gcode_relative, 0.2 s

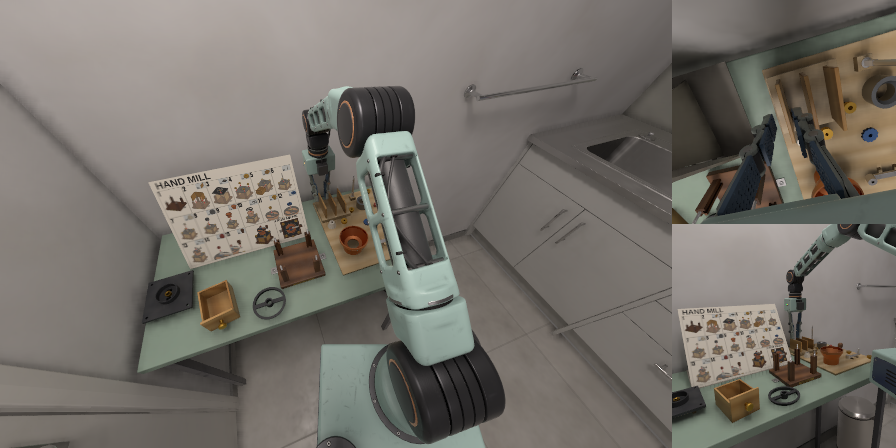R 624 191 110, 0 0 -100, 33 -94 0, 26. Base. Camera -3 135 690, 64 0 -77, 0 -100 0

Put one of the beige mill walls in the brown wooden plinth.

G91 G1 X1.0 Y-0.8 Z-7.1
